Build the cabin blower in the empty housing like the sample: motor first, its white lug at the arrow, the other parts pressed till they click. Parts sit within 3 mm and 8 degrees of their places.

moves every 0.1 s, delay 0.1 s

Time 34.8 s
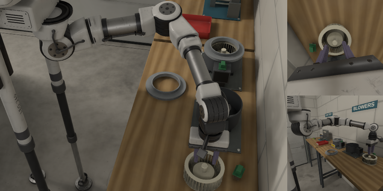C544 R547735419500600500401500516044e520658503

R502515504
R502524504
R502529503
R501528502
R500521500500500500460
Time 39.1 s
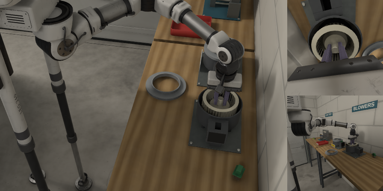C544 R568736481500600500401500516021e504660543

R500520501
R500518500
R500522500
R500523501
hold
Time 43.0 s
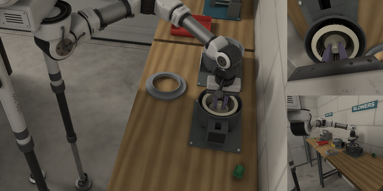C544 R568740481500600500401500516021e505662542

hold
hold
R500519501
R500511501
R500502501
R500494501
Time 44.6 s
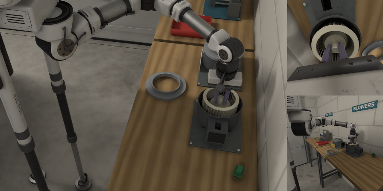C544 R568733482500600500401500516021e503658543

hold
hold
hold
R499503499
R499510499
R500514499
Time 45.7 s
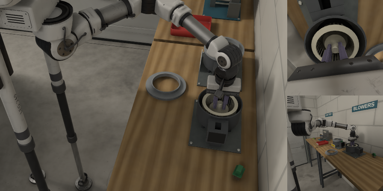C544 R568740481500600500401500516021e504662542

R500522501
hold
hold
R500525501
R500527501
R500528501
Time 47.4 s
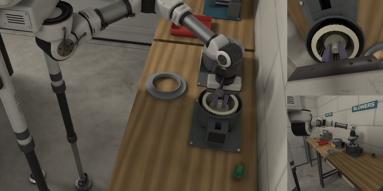C544 R568738481500600500401500516021e504661542

R500484500
R500480500
R499484500
R499489501
R500493500
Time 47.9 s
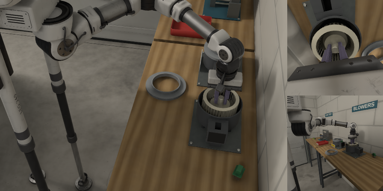C544 R568733481500600500401500516021e504658542

R500496500
hold
hold
R499500500
R499503500
R500508500
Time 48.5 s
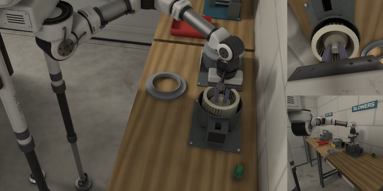C544 R568732481500600500401500516021e503657543

R500513500e501513501
R500514500e501513501
R499512501e501508500
R500508501e501503499
R500507500e501504499
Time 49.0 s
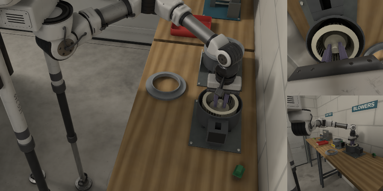C544 R568738481500600500401500516021e504662543

R500503500e501502499
Re500500500
hold
hold
R500498500
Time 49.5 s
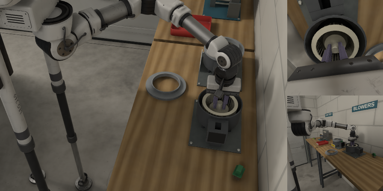C544 R568740481500600500401500516021e504662542

hold
hold
hold
R500500500500500500514
hold
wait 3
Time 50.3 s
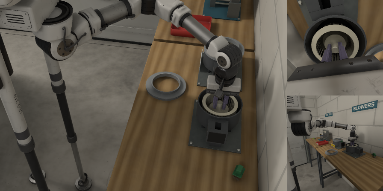C544 R568740481500600500401500516021e504662542

hold
R500500500
R500494500
R499486500500500500540
R497471502500500500540
R494459505500500500527
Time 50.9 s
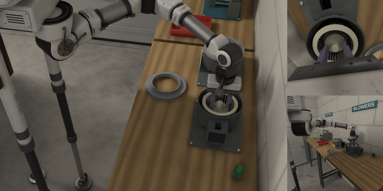C544 R568737481500600500401500516049e504661543

R485458513
R474468523
R466483532
R462496535
R461507536
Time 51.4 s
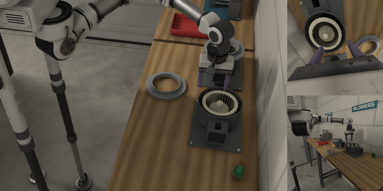C544 R558720490500600500401500516076e494651552

R462513536
R462517535
R462519535
R463520534
R463520534
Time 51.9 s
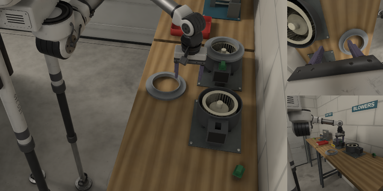C544 R539727508500600500401501516076e473652568

R465521532
R467523530
R476521522
R486518513
R495512506
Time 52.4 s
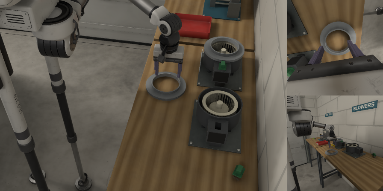C544 R522737523500600499401500516076e453655577

R499507502
R500502501501500500500
hold
hold
hold
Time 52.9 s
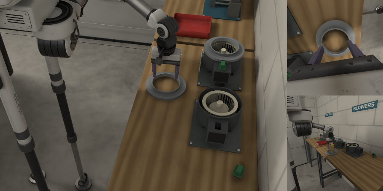C544 R521741525500600500401500516076e451656577

R501507503
R502515506
R502524509
R503528509
R502526505
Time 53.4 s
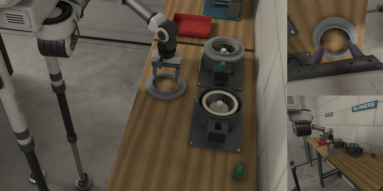C544 R521748528500600500401500516076e452659577

R501520502500500500527
R500513500
R500507500
hold
hold
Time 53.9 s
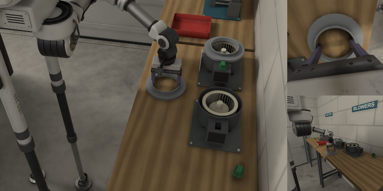C544 R522755528500600500401500516092e453664578

hold
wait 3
R500491500e498498500
R500479500e496491500
R503464496e498482499
R509455491
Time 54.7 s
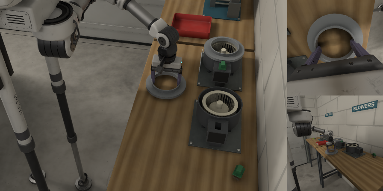C544 R522752528500600500401500516093e452663578

R517455482
R524461475
R531469468
R535476465
R536482463
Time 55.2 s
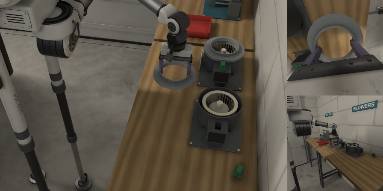C544 R531732519500600500401500516093e462653573

R537487462
R538491461
R538493461
R538494461
R538495461
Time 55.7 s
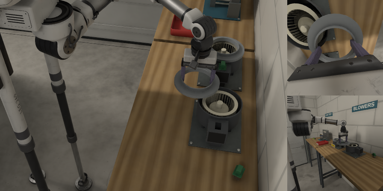C544 R550725499499600500401499516093e486652560

R537498462
R534502466
R522508478
R510513490
R503512498
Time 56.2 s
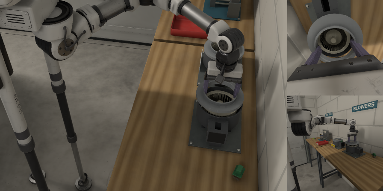C544 R567725482499600500401499516093e503654543

R501506500
R500502500
hold
hold
hold
R500502500
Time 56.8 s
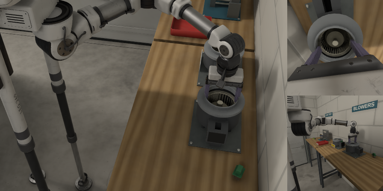C544 R568729481500600500401500516093e503656542

R500505501
R499508501
R499509500
R500512500
R500514500
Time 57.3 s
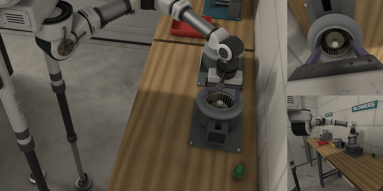C544 R568732481500600500401500516093e504658543

R500519500
R500523500
R500524500
hold
hold
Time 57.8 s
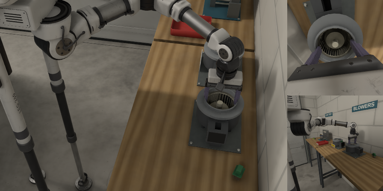C544 R568732481500600500401500516093e504659542

R500518500
R500511500
R499505500
R499499500
R500498500
hold
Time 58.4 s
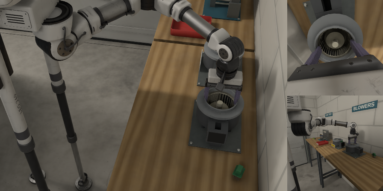C544 R568732481500600500401500516093e504658543

hold
R500498500500500500490
R499498500500500500490
R499498500500500500490
hold
R500499500500500500496
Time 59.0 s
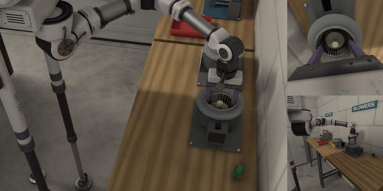C544 R568731481500600500401500516083e504658543

hold
R500496499
R500486499
R501474494500502500500
R502464484500505500460
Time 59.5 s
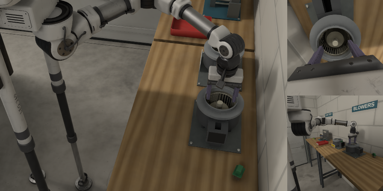C544 R568728481500600500401500516079e503656543

R504466470500508500460
R505479456500509500469
R507495448500509500500
R507507445500509500500
R507515446500509500500
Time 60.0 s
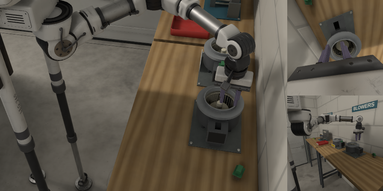C544 R570717462500600500405500530034e509651531

R507519447500509500500
R507522448499509500500
R507523448499509500500
R506524450500508500500
R506525453500508499500
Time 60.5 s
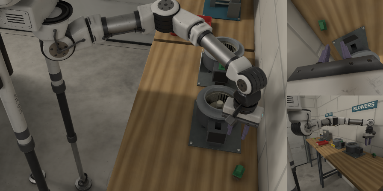C544 R574727435499600500411499545034e519659508

R505525461500507499500
R504522473
R502515485
R501509494
hold
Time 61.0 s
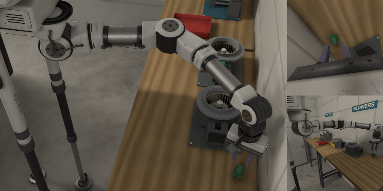C544 R575738420500600500414500552034e521666491

R501501501
hold
hold
hold
R502510500
R504520501
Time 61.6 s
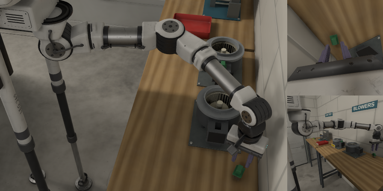C544 R576739420500600500414500552034e521667490

R503526501
R501524500500499500466
R500516500
R500509500500500500500
R500503500
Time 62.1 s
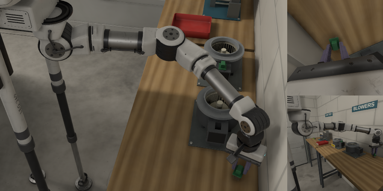C544 R577749420500600500414500551020e521672489

hold
hold
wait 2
R499491501500499500500
R498479503500497500500
R496463511500494500500
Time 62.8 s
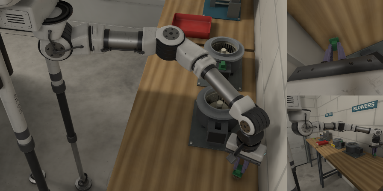C544 R577747420500600500414500550015e521672489

R492455521500491500500
R488456532500489500500
R484462539500489501500
R482467544500489501500
R481471546500489501500
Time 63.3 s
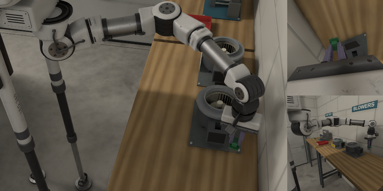C544 R571727434500600500406500535015e520660505

R480479547500489500500
R481490546500490500500
R487505533500493501500
R494515517
R498515505
